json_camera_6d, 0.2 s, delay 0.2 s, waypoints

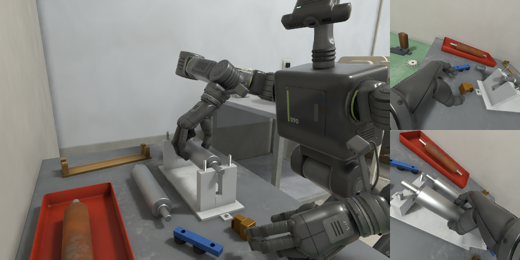R -1 61 685, 1 97 25, -91 12 -40, 37, tips 14 22 124, 23 74 126, 6 74 125, -10 43 56, -22 42 51. L 128 176 463, -57 34 75, 74 -16 65, 60, tips 15 -9 124, 23 -84 126, 6 -85 126, -10 -40 66, -21 -39 59. Base. Camera 340, 0 -96 -27
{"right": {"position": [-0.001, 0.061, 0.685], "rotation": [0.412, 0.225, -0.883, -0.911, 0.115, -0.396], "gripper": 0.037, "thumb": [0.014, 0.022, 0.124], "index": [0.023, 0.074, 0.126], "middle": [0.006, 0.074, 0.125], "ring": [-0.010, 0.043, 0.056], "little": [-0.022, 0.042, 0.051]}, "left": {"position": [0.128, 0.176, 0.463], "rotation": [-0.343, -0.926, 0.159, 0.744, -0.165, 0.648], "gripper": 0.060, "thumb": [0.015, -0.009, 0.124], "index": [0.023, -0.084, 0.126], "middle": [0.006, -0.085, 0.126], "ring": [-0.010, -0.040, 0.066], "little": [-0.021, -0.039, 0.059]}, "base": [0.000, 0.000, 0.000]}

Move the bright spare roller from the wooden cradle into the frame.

{"right": {"position": [-0.002, 0.063, 0.685], "rotation": [0.412, 0.237, -0.880, -0.911, 0.112, -0.397], "gripper": 0.023, "thumb": [0.020, 0.064, 0.106], "index": [0.022, 0.049, 0.118], "middle": [0.005, 0.051, 0.116], "ring": [-0.010, 0.043, 0.056], "little": [-0.021, 0.042, 0.051]}, "left": {"position": [0.128, 0.176, 0.464], "rotation": [-0.341, -0.926, 0.163, 0.744, -0.160, 0.648], "gripper": 0.060, "thumb": [0.015, -0.009, 0.125], "index": [0.024, -0.085, 0.126], "middle": [0.006, -0.085, 0.126], "ring": [-0.010, -0.040, 0.066], "little": [-0.021, -0.039, 0.059]}, "base": [0.000, 0.000, 0.000]}
